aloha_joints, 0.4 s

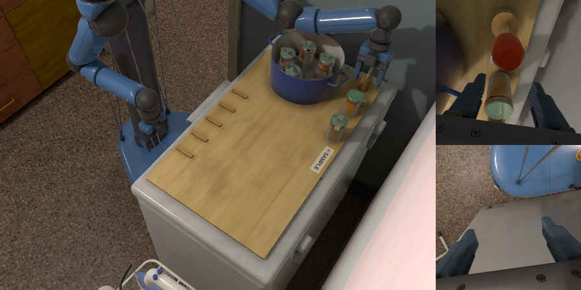R joints 0 -44 139 0 -95 0, 174 -215 718, 0 0 -100, 0 100 0, 94. L joints 9 61 53 13 -110 -95, 732 268 969, 8 -19 -98, 100 -1 9, 65. Torso joints 571. Base. Camera 921 -814 2000, -35 46 -82, 80 59 -1
[0.150, 1.068, 0.921, 0.219, -1.926, -1.659, 0.69, -0.003, -0.769, 2.433, 0.000, -1.664, 0.003, 1.00, 0.571, 0.000, 0.000, 0.000]

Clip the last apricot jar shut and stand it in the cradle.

[0.137, 1.100, 0.742, 0.168, -1.859, -1.682, 0.69, -0.001, -0.769, 2.433, 0.000, -1.664, 0.001, 1.00, 0.571, 0.000, 0.000, 0.000]
